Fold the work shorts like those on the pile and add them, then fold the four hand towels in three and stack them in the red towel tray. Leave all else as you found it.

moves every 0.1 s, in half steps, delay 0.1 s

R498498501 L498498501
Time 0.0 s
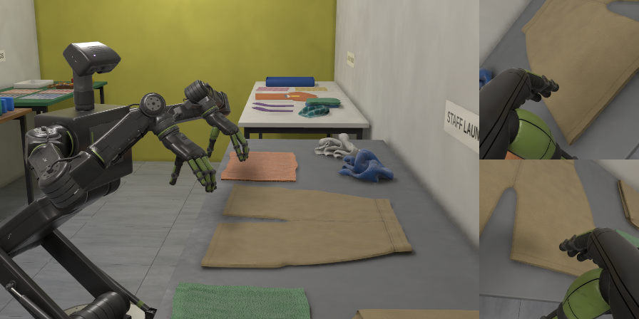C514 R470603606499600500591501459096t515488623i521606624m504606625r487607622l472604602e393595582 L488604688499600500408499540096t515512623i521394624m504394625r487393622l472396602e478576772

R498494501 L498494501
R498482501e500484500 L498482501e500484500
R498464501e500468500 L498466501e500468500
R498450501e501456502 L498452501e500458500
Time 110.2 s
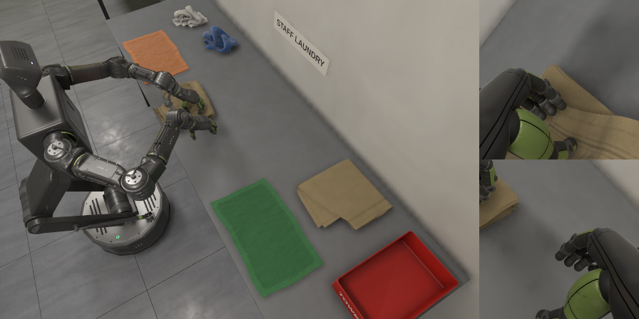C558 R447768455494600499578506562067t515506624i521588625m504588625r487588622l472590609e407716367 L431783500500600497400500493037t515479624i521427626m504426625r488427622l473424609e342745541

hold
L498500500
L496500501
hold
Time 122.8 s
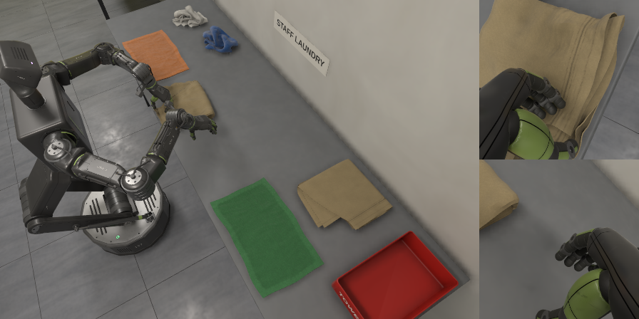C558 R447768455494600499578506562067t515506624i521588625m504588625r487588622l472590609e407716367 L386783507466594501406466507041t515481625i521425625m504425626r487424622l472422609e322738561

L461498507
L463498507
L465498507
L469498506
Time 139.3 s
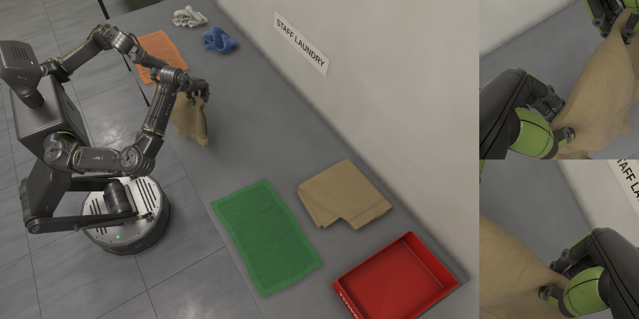C558 R450721458504600492544506589005t523531625i525553626m503549627r487548622l472549610e408701378 L413720476502596471411489455007t517467624i522443625m505447628r487451622l472451609e347701537

R517496461495482497500 L503496431492484499500
R515496464497484496500 L503496435492486497500
R512498468497484496500 L504498439492488499500e520490453
R512496470495484497500 L502498441492488499500e510472456
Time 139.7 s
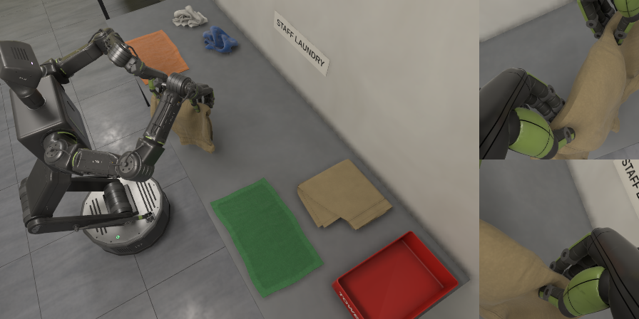C558 R454721450507599491534506594005t523531625i525553626m503549626r487548622l472549610e408702375 L415720463506594467416487448007t517467624i522443625m505447628r487451622l472451609e351699529

R510496472496486499500 L501496447494488499500e504464459
R507496475498488498500 L502496453494490499500e501466464
R505498479498488498500 L502496457494492499500e499468466
R505498481498490498500 L501498462496492499500e497470466
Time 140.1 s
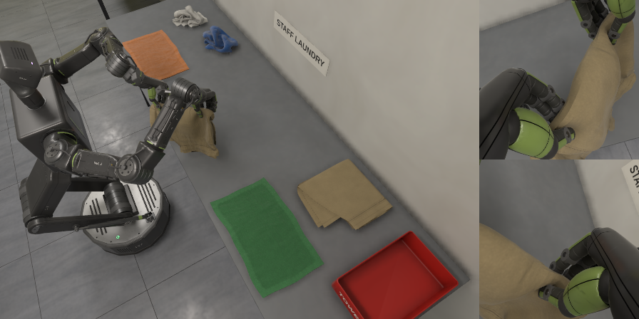C558 R457721443509599489523508597005t523531625i525553626m503549626r487548622l472549610e407703373 L416720450509592463421484441007t517467624i522443625m505447628r487451622l472451609e353690518

R504496483497492496500 L500498468496492499500i498516493e498472468
R502496486497492496500 L500496472496494499500e496472470
R500496488498492498500 L498496474496494501500e496478470
R500498488498492500500 L499496476496494501500e498484472
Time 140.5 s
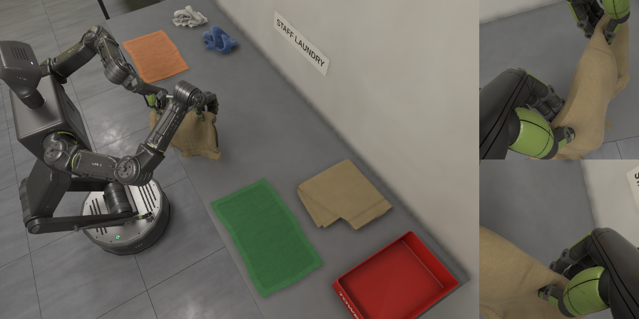C558 R458721440511599489517509598005t523531625i525553626m503549626r487548622l472549610e407703372 L417721443511591461424483437007t517467624i522443625m505447628r487451622l472451609e352685511

R502496488500494498500 L499496476496496499500e499488476
R503496490500496498500 L499496480498496498500e499488476
L498498488
hold
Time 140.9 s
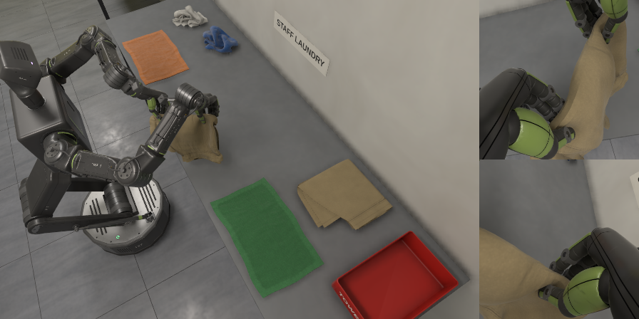C558 R459721437512599489514509599004t523532625i525553626m503549626r487548622l472549610e407703371 L418721439513591460426482435007t517467624i523443625m505447628r487451622l472451609e351682507

hold
hold
hold
hold
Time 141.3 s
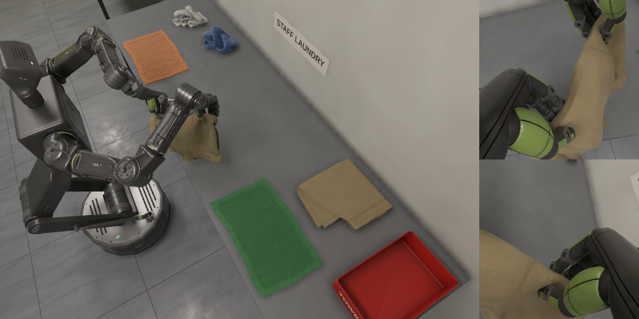C558 R459721438512599489514510599004t523532625i525553626m503549626r487548622l472549610e407703371 L418720439513591460426482435007t517467624i523443625m505447628r487451622l472451609e351682507

hold
hold
hold
hold
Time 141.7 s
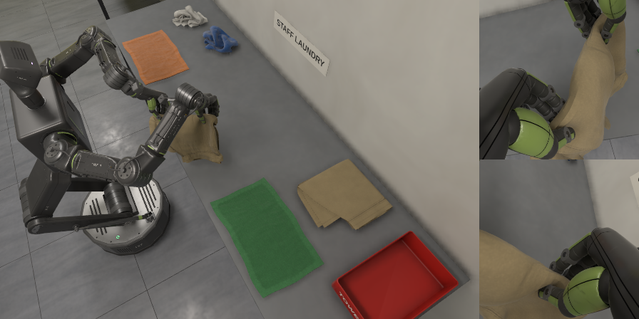C558 R459721438512599489514510599004t523532625i525553626m503549626r487548622l472549610e407703371 L418720439513591460426482435007t517467624i523443625m505447628r487451622l472451609e351682507

hold
hold
hold
hold
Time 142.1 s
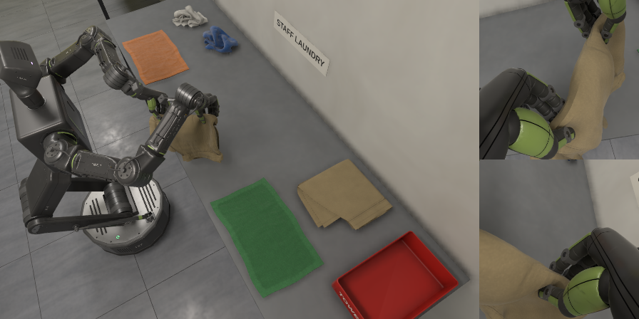C558 R459721438512599489514510599004t523532625i525553626m503549626r487548622l472549610e407703371 L418721439513591460426482435007t517467624i523443625m505447628r487451622l472451609e351682507

hold
hold
hold
hold
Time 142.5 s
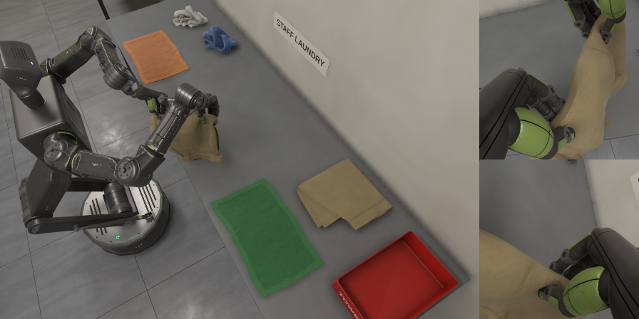C558 R459721438512599489514510599004t523532625i525553626m503549626r487548622l472549610e407703371 L418721439513591460426482435007t517467624i523443625m505447628r487451622l472451609e351682507

hold
hold
hold
hold
